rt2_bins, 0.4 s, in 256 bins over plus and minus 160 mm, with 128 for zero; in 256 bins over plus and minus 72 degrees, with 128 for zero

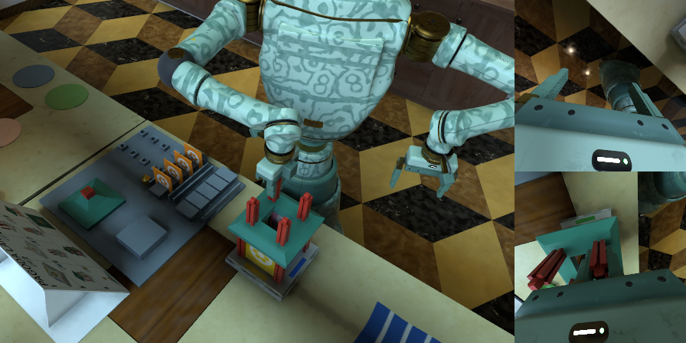R 460 -58 229, 0 0 -100, -91 41 0, 22. L 348 296 218, -1 -1 -100, 0 -100 1, 110. Base. Camera 1108 12 1009, -66 -12 -74, -23 97 5

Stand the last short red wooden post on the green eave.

0 128 128 126 128 128 128 255 128 128 128 128 128 128 0 128 128 128
